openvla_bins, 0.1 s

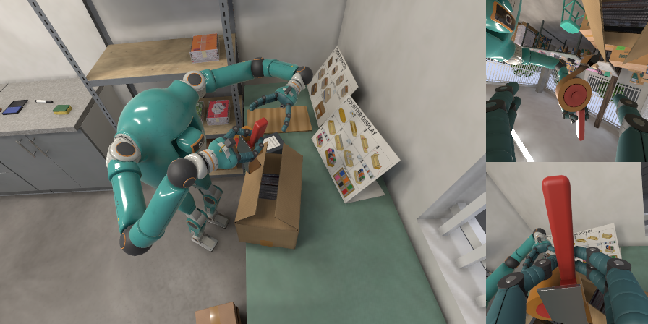R 34 -67 711, 77 -40 49, 54 82 -19, 16, tips 0 -18 144, 12 15 146, -12 16 147. L 96 -169 918, -62 74 -25, 78 59 -22, 126, tips 0 75 145, 12 -74 147, -12 -74 147. Base. Camera 1015, -9 -63 -78

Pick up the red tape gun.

127 144 115 137 128 136 2 128 128 128 128 128 128 128 128 128 129 129 130 136 129 117 255 128 128 128 128 128 128 128 128 128 128 128 128
